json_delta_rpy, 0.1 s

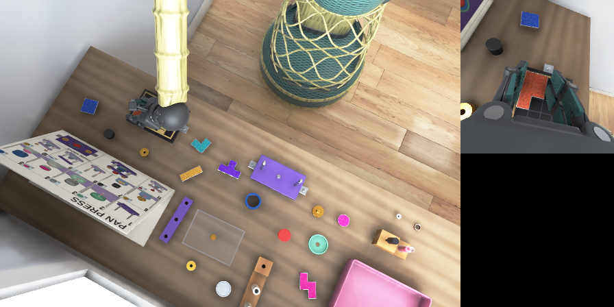R 767 -543 846, -12 -65 -75, -98 19 0, 46. Camera 1055 -162 1933, -21 -6 -98, -28 96 0

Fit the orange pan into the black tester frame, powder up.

{"arm": {"grip": 0.54}}
